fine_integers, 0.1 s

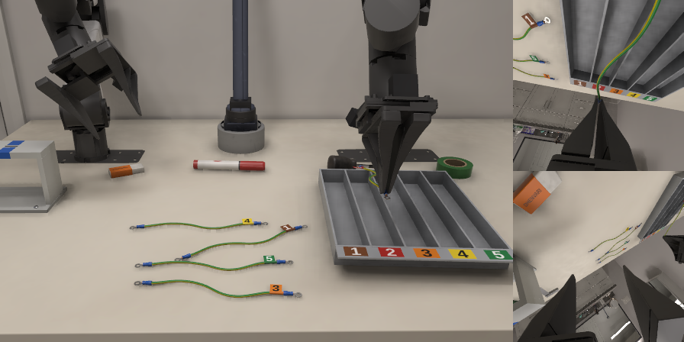R 213 -197 123, 59 46 -67, -18 88 45, 75. L 397 193 94, 56 -3 -83, 3 100 -2, 5. Camera 924 21 344, -92 1 -40, 1 100 0
21343,-19658,12313,-227,23910,6478,7500,39685,19304,9405,309,25480,-375,471

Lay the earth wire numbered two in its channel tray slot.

21341,-19655,12309,-229,23912,6479,7500,40305,19103,6762,299,25434,-379,329
